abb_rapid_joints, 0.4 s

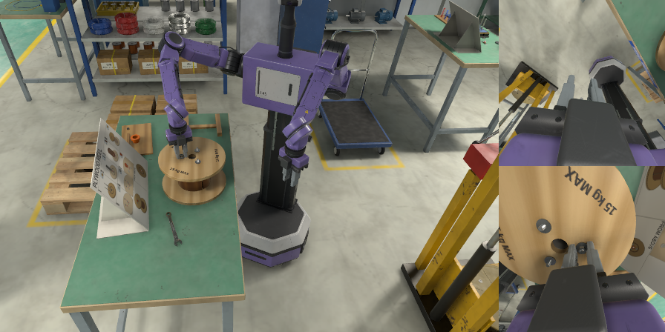R joints 127 44 39 99 -44 -78 14, 522 -267 1027, 0 0 -100, 71 -70 0, 21. L joints 144 -2 4 82 19 -72 -2, 573 213 1114, 0 0 -100, -44 -90 0, 28. Torso joints 828. Base. Camera 1500 407 1981, -71 -27 -66, -38 92 3
T_ROB_R: MoveAbsJ [127.5,44.3,39.5,98.9,-43.7,-77.9,14.1], vmax, fine, tool0;
T_ROB_R: g_MoveTo 21.1;
T_ROB_L: MoveAbsJ [143.5,-1.7,3.7,82.5,18.7,-71.6,-1.6], vmax, fine, tool0;
T_ROB_L: g_MoveTo 28.3;
Set_torso [828.4];
Set_base [0.0,0.0,0.0];

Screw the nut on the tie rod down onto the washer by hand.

T_ROB_R: MoveAbsJ [119.4,50.2,51.2,99.2,-48.8,-85.7,-42.9], vmax, fine, tool0;
T_ROB_L: MoveAbsJ [143.5,-1.7,3.7,82.4,18.8,-71.7,-1.6], vmax, fine, tool0;
